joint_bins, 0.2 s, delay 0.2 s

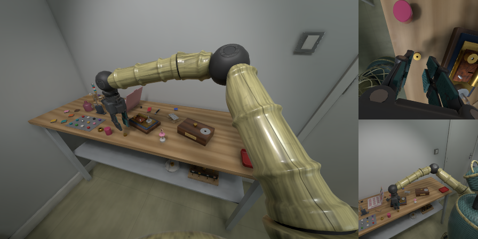R joints 119 -3 73 83 122 78 29, 662 290 77, 0 0 -100, 74 -67 0, 30. Torso joints 402. Head -2 35. Camera 138 -3 468, 82 -2 -57, -3 -100 0

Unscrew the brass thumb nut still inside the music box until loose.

134 126 119 123 137 124 179 69 128 128 128
